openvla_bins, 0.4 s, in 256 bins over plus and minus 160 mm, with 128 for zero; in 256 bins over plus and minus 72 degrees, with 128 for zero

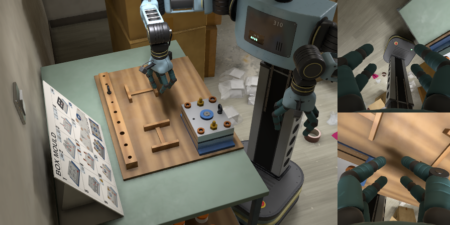R -25 -100 1408, 4 73 68, -70 -47 54, 22, tips 19 -19 131, 19 19 131, -19 19 131, -19 -19 131. L 357 35 1104, 4 73 69, -94 -21 27, 61, tips 19 39 131, 19 -39 131, -19 -38 131, -19 38 131. Base. Camera 1037, -4 -73 -68

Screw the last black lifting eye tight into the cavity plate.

51 116 161 126 93 95 46 128 128 128 128 128 128 128 128 128 128 128 128 128 128 128 128 128 128 140 128 128 128 128 128 128 128 128 128 128 128 128 128 128 128
